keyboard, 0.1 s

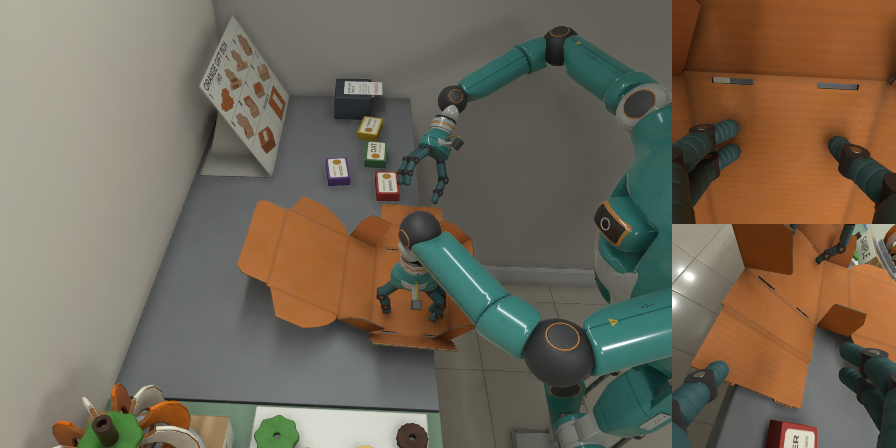R 204 850 1061, -35 61 -71, -74 -65 -19, 95, tips 0 -57 146, 12 55 147, -12 56 147. L 152 900 732, 2 100 8, -99 1 11, 75, tips 0 47 146, 12 -46 146, -12 -46 147. Base. Camera 920, 0 67 74, 100 0 0

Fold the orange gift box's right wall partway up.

R> a2 f15 L> x15
